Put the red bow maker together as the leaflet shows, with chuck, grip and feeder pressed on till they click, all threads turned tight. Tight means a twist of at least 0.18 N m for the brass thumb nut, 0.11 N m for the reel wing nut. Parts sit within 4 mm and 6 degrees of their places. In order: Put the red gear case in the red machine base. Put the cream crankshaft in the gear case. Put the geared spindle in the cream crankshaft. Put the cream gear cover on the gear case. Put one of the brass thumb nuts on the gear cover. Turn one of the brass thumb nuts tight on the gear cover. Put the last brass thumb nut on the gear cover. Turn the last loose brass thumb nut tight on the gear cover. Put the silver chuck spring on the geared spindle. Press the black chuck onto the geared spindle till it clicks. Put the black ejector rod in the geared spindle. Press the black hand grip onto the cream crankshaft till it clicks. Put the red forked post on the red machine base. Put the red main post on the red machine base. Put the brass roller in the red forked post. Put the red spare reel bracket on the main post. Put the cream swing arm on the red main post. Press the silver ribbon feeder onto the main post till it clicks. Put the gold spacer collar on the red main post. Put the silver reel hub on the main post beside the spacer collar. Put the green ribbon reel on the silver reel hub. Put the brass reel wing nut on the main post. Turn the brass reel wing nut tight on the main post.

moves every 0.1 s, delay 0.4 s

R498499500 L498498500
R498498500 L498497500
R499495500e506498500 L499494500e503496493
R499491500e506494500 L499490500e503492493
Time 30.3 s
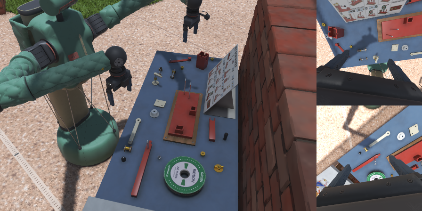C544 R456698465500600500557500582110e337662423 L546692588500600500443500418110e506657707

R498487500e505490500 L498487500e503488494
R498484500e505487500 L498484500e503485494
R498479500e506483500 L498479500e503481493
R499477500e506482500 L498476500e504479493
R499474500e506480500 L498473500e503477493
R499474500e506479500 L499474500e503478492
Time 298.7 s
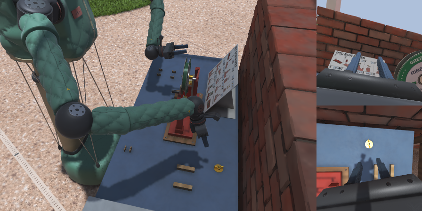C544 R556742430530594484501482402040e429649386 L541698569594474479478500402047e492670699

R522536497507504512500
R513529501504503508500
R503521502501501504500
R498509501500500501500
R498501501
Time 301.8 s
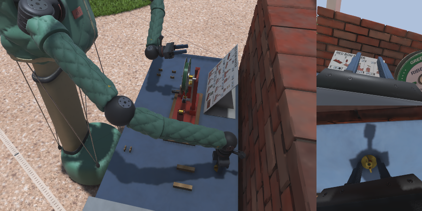C544 R575781423500600500496500400040e459670418 L541698569594474479478500402047e492670700

hold
hold
hold
hold
hold
R499492500499500499500
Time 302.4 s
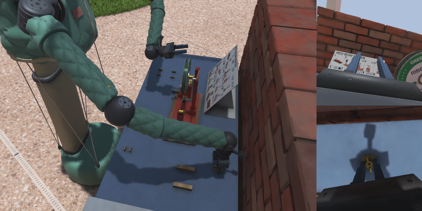C544 R575780423499600500496500400017e459670417 L541698569594474479478500402047e492670700

R499482500
R496472499497498496500
R491468500493495491500
R484467503490493487500e477479469
R479468511490493486500
R475469517490493486500
R473471522490493486500
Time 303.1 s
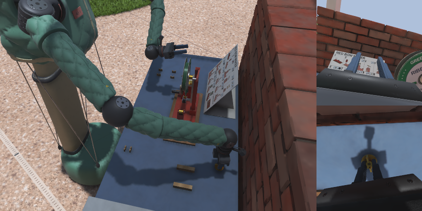C544 R574773423504600496498496400017e453664408 L541698569594474479478500402047e492670700

R470471525489492486500
R469470528489492486500
R469470529489493486500
R467471531489493485500
R467472532489493486500
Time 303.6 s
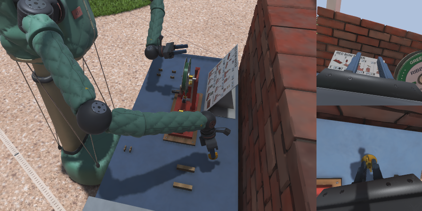C544 R564759429528594481507478403017e440655395 L541698569594474479478500402047e492670700

R467472533489493486500
R467472535489492486500
R467472535489492486500
R469472536489493486500
R469473538489493486500
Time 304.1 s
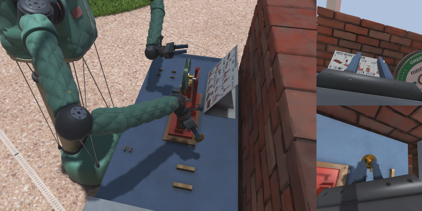C544 R545742446557576468511455412017e425652385 L541698569594474479478500402047e492670700

R470474539489493486500e507509506
R472474541489493486500
R474474545489493485500
R476476545489493486500
R479477549489493486500
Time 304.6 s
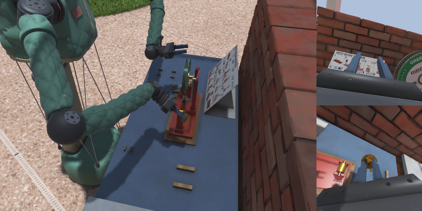C544 R530729463577554465509437423017e421655384 L541698569594474479478500402047e492670699

R484477551489494486500e533518526
R491480554490494487500e539517531
R498483555491494488500e542516535
R506487554492495490500
R513489551493495491500
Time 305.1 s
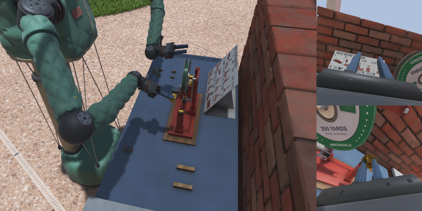C544 R517716486591526469500423437017e429662390 L541698569594474479478500402047e492670699

R516492536495496493500
R517496517497498496500
R513498502
hold
hold
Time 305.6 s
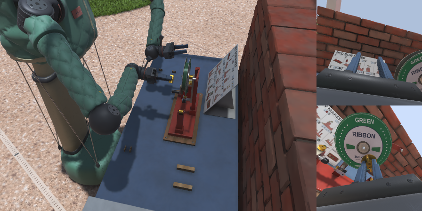C544 R518708514597502476489415449017e449671408 L541698569594474479478500402047e492670699

hold
R499499500
hold
hold
R499499499
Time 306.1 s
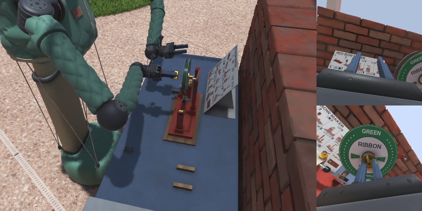C544 R523707518597498477487414451017e453671412 L541698569594474479478500402047e492670699

hold
R498499498
hold
hold
R504499499
R510499498500499500500e504494501
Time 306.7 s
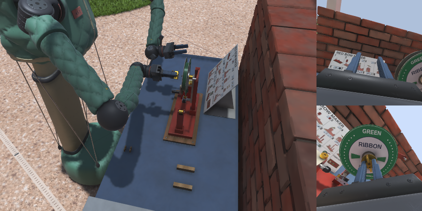C544 R523707519597499477487414451017e453671412 L541698570594474479478500402047e492670699

R510499498
R506499498
R505498497
R506498497
R506499498
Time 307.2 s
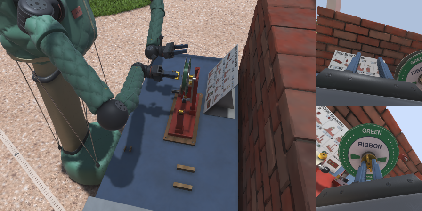C544 R525708518597499478487414451017e454670412 L541698570594474479478500402047e492670699

R506499498
hold
hold
hold
R500500499522500495500
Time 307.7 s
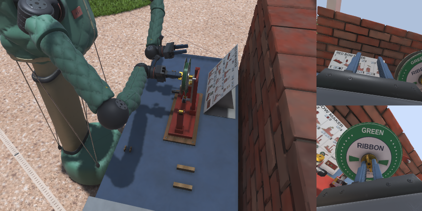C544 R530707517598499478488414451017e454669412 L541698570594474479478500402047e492670699

R500500499544500490500e479529498
R499500499554499487500
R499500499554499487500e474534500
R498500499554499488500
R499500500555499488500e475532503
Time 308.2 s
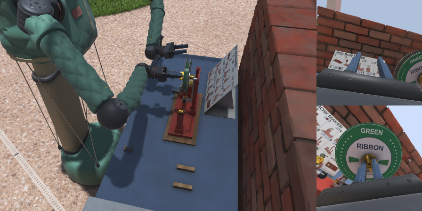C544 R531707517598499478484426434017e450675411 L541698570594474479478499402047e492670699

R499500500556499488500
R499500500555499488500e476530506
R499500500555498488500
R499499500555498488500e475529508
R499499500554499488500
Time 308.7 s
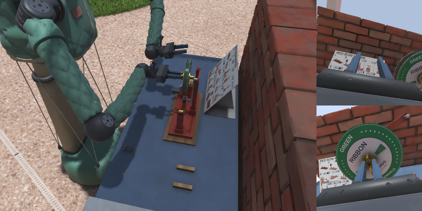C544 R531707517597498478478507403017e439689411 L541698570594474479478500402047e492670699

R499499500554499488500e476527511
R499499500554499487500
R499499500554498487500e476526513
R499499500554498487500
R499499499554499488500e476525517
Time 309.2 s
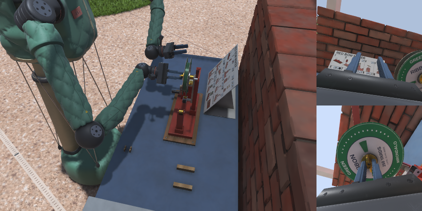C544 R531707517597499477491589455017e425705415 L541698570594474479478500402047e492670699

R499499499554499488500
R499499500555499487500e475526522
R498500500553499488500
R499499499554499488500e476525525
R498500499555499488500
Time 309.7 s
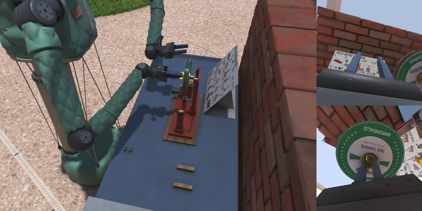C544 R531707517598499478512587549017e411719423 L541698570594474479478500402047e492670699

R499500499554499488500e475524531
R499500499553499488500
R499500500554498488500e475524537
R499500500553498488500e475522539
R499500500554499488500e475521544
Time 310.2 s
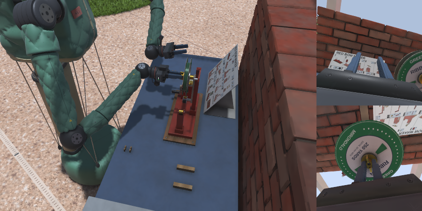C544 R531707517597498478522501597017e396733436 L541698570594474479478500402047e492670699

R499500499555499488500
R499500499554499488500e475519553
R499500500554499487500e476517557
R498500500550499488500
R495500501533499493500
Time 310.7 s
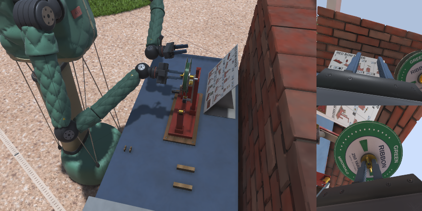C544 R531707517597498478511416554017e381745456 L541698570594474479478500402047e493670699

R492500501e488504527
Re495502514
R495498500500500500500
hold
hold
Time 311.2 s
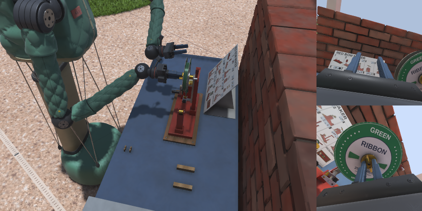C544 R530707517598498478492404472017e367753483 L541698570594474479478499402047e493670699

R497498500500500500539e503501505
R498498500496500501500e502501511
R498498500479500505500e508499493
R499499500460501509500e519495462
R500499499450501511500e528490441
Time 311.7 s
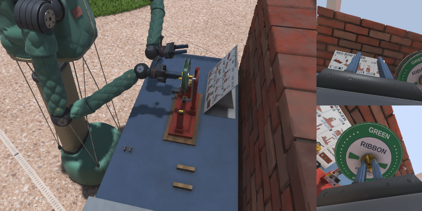C544 R530708517598498478491405470017e365753487 L541698570594474479478500402047e493670699

R500499498446501512500e532485437
R499499498446501512500e533483442
R499499499447501512500e533481447
R498498501446501512500
R498497501446501513500e534477455
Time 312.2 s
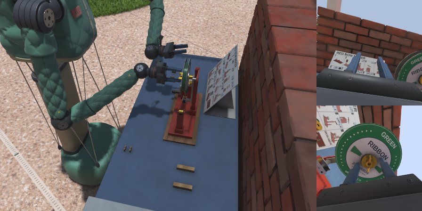C544 R529707518598498478502402517056e370752476 L541698570594474479478500402047e493670699

R499499500446501513500
R500499498447500512500e533475462
R499499499447500512500e532475465
R499498499447501512500e532474469
R499498500447501513500
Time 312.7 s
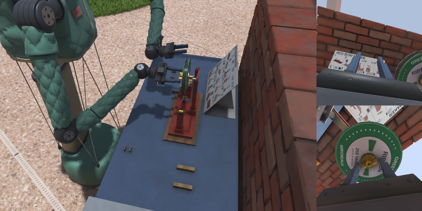C544 R529707518597498477521473594056e388739444 L541698570594474479478500402047e493670699

R499498500448501512500e530474476
R498498500446501512500
R499499499446501512500e530473479
R499499499446501513500
R499498499446501513500e530472483
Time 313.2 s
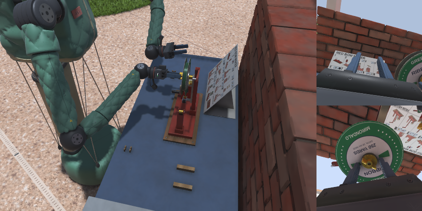C544 R529707517598499478517566573056e403726428 L541698569594474479478500402047e492670699

R499498499447501512500
R499499499447501512500e528472486
R499499500447501512500
R499498500447501512500e528472490
R499499500447501513500
